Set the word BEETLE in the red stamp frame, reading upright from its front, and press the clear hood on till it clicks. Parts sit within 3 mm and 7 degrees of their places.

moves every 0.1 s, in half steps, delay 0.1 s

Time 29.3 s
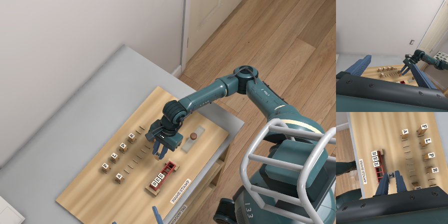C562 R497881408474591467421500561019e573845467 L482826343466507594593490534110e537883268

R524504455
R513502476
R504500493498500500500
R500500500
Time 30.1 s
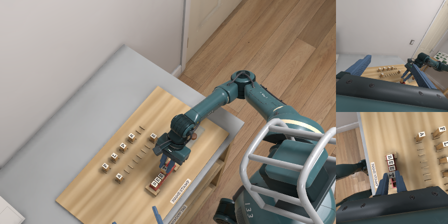C562 R502882398474591466421500561019e572849464 L482826343466507594593490534110e537883268

R500524500
R500524500
R500520502
R500514502
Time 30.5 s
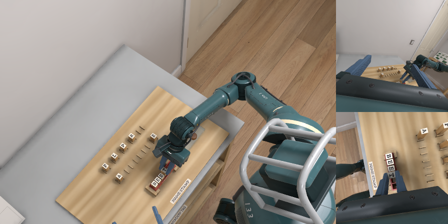C562 R502887398474591466421500561019e573851464 L482826343466507594593490534110e537883268

R498508500
hold
hold
hold
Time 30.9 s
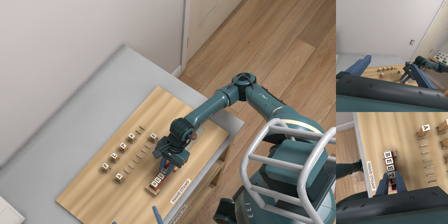C562 R502889398475591466421500561019e573851464 L482826343466507594593490534110e537883268

R500510500
R500518500
R500518498
R500510498500500500514
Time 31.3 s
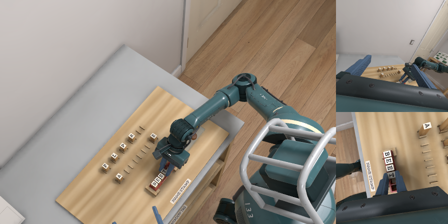C562 R502891398474591466421500561019e574852464 L482826343466507594593490534110e537883268

hold
hold
hold
hold
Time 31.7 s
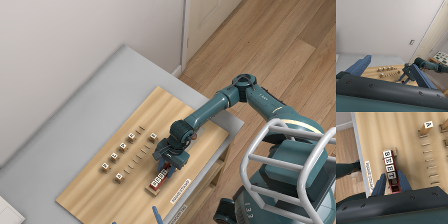C562 R502892398474591466421500561033e574853463 L482826343466507594593490534110e537883268

hold
R500472502
R495450503500500500503
R466460511
R433480521
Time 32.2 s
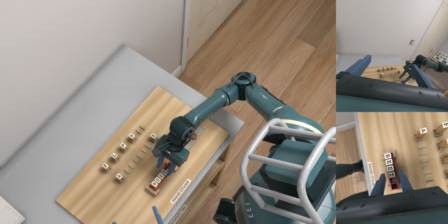C562 R501885399474590466421500561036e573851464 L482826343466507594593490534110e537883268

R413492530
R404494535
R400498536499500502500
R400502536
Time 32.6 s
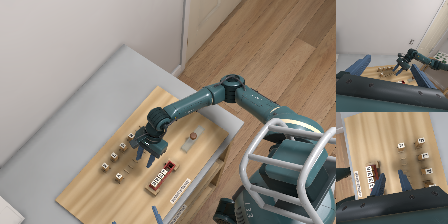C562 R481883406474590465421501561036e562848460 L482826343466507594593490534110e537883268

R404504535
R411506533500500502500
R430508526
R449506519
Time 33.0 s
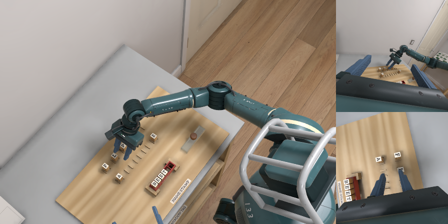C562 R461884413474590464420501561036e549844451 L482826343466507594593490534110e537883268

R474504511
R493502504
hold
R500500500500500502500
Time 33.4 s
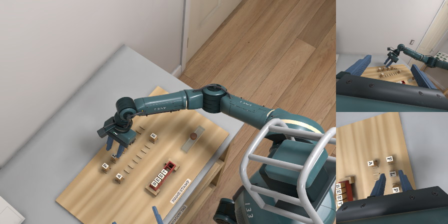C562 R456885415474590464420501561036e544842447 L482826343466507594593490534110e537883268

hold
R500504500500500500497
R500524500
R500544498500500500497
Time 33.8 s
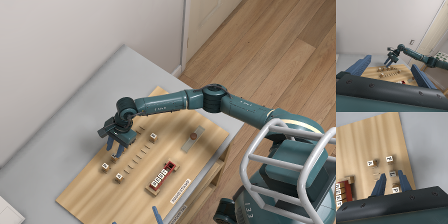C562 R456886415473590464420500561033e545843447 L482826343466507594593490534110e537883268

R502542500
R502528500
R500514500
hold
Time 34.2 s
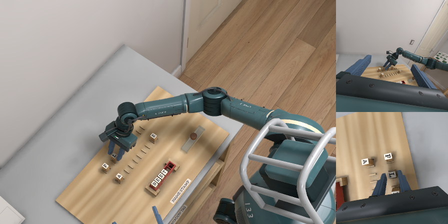C562 R457894414473590465421500561030e545846446 L482826343466507594593490534110e537883268

hold
R500500500500500500470
hold
hold
hold
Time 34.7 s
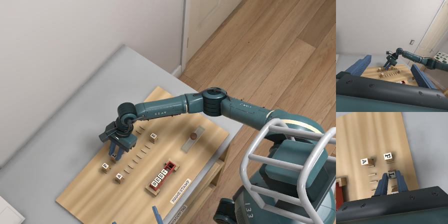C562 R456894414473590465421500561020e545846445 L482826343466507594593490534110e537883268

hold
hold
R500474500
R502448500
R516438496
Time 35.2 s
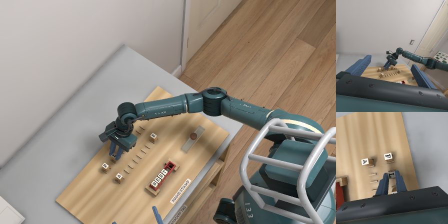C562 R456892414473590464420500561019e545845446 L482826343466507594593490534110e537883268

R533442492
R560464485
R581488479
R591500477
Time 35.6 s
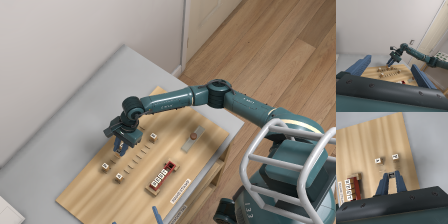C562 R464880412473590465421499561019e550843453 L482826343466507594593490534110e537883268

R593502476
R595504476498500499500
R595504476
R589506477
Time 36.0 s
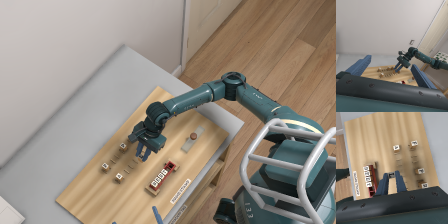C562 R484880407472590465421499561019e564846462 L482826343466507594593490534110e537883268

R581506479
R566506483
R548504488
R523504494
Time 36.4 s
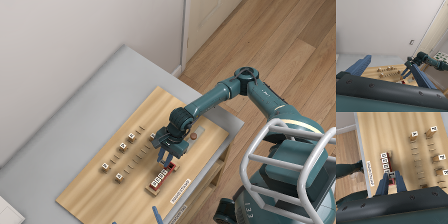C562 R502881403472590465421499561019e575847467 L482826343466507594593490534110e537883268

R505502497
hold
R500500500
R500502500
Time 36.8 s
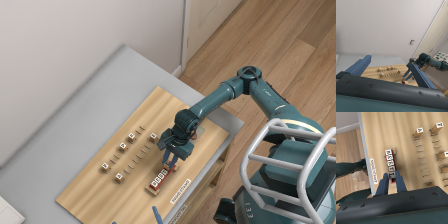C562 R505881402473590465421500561019e577847468 L482826343466507594593490534110e537883268

R500512500
R500522498
R500524498
R500524500
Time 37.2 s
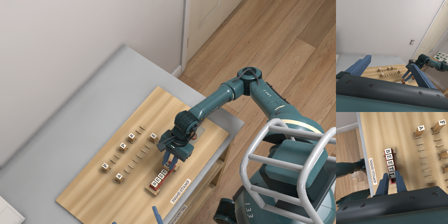C562 R505885402473590465421500561019e577848467 L482826343466507594593490534110e537883268

R500520500
R500514500
R500508500
hold
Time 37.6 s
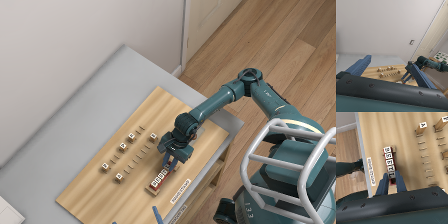C562 R505887402472589465421499561019e578849467 L482826343466507594593490534110e537883268

hold
R500496500
R500486500
R500484500
R500492500
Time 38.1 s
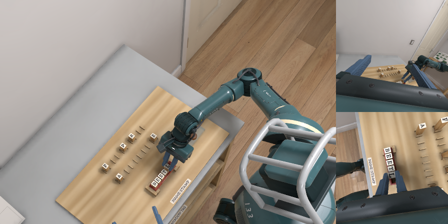C562 R505886402473590465421500561019e578849467 L482826343466507594593490534110e537883268

hold
hold
R500506502
R500512502
R500516502
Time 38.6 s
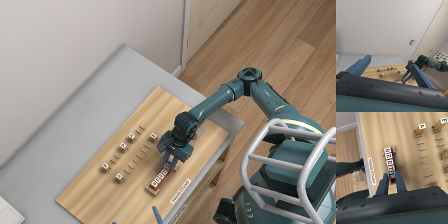C562 R505886402473590465421500561019e578848467 L482826343466507594593490534110e537883268

R500514500
R500508500
hold
hold
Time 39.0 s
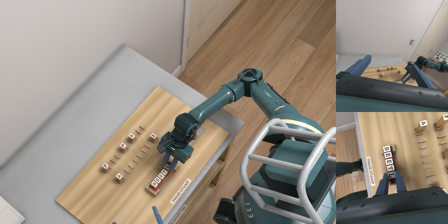C562 R505888402473590465421500561019e578849467 L482826343466507594593490534110e537883268

R500512500
R500520500
R500516500
R500508500500500500514
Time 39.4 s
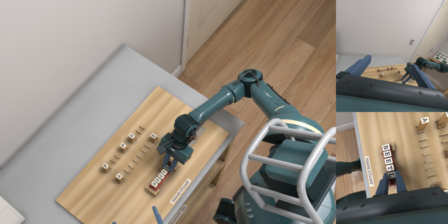C562 R505891402473590465421500561019e579850467 L482826343466507594593490534110e537883268

hold
hold
hold
hold
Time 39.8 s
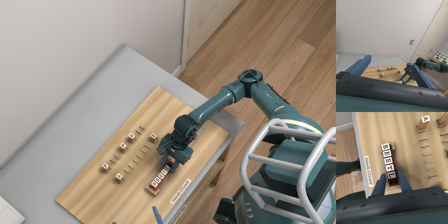C562 R505892402473590465421500561033e579850467 L482826343466507594593490534110e537883268

hold
R500474500
R497450505500500500503
R487458530
R477480562501500498500
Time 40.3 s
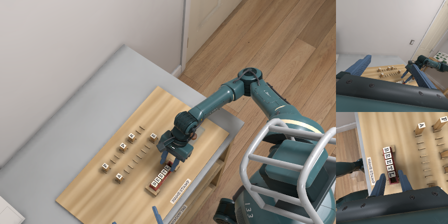C562 R504885403473590465421500561036e578849467 L482826343466507594593490534110e537883268

R467494581
R463498588503500497500
R465502589
R467506583504500499500
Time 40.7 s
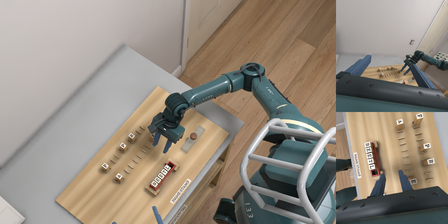C562 R497884421475591466421500561036e579844470 L482826343466507594593490534110e537883268

R473506565
R480506544502500500500
R491504523
R498502507
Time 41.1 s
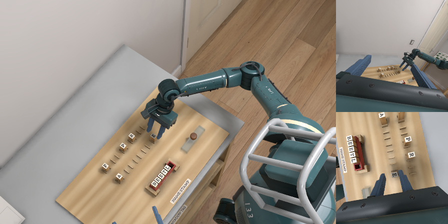C562 R492885434475591468421500561036e578843470 L482826343466507594593490534110e537883268

hold
hold
R500524502500500500497
R500546506500500500494
R499544504
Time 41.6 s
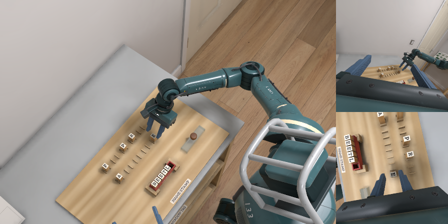C562 R492887434475591468421500561035e578843470 L482826343466507594593490534110e537883268

R500528500
R500514500
hold
hold
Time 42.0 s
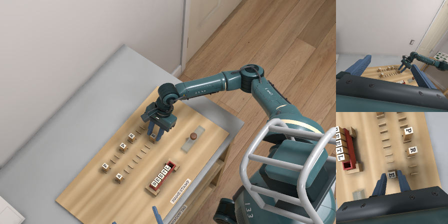C562 R492894435475591468421500561030e579846469 L482826343466507594593490534110e537883268

R500500500500502500470
hold
hold
hold
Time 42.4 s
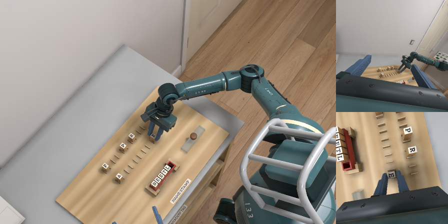C562 R492894435475591468421500561020e579846469 L482826343466507594593490534110e537883268

hold
hold
R500474500
R501450498
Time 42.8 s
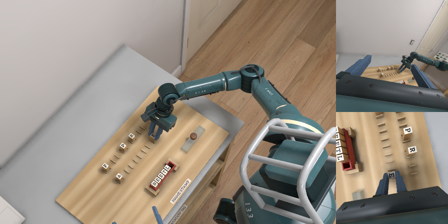C562 R492894435475591468421500561019e579846469 L482826343466507594593490534110e537883268

R510436483
R519440462
R533462436
R547488416
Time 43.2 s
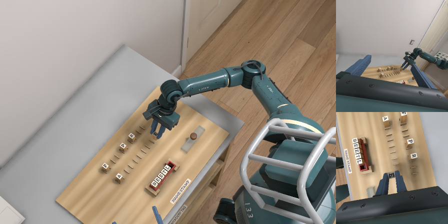C562 R495880429474591468421499562019e579842471 L482826343466507594593490534110e537883268

R550502413
R545506418498498500500
R537506433
R527504452
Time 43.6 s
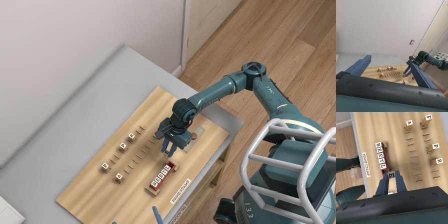C562 R505881411475591468421499561019e580844470 L482826343466507594593490534110e537883268

R514502474
hold
hold
hold
hold
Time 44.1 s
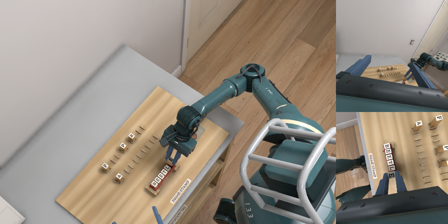C562 R508881406475591468421500561019e580845469 L482826343466507594593490534110e537883268

R500512500
R500522500
R500526500
R500526502
